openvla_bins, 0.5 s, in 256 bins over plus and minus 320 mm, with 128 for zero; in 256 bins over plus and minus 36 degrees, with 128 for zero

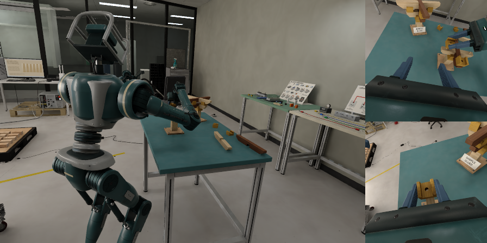R -73 -134 1521, -26 37 89, 96 -4 29, 40. L -242 -212 1559, 73 57 38, 25 30 -92, 66. Base. Camera 1325, 5 -95 -30

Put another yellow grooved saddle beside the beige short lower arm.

128 129 130 128 128 128 69 128 128 128 128 128 128 154 128 128 128
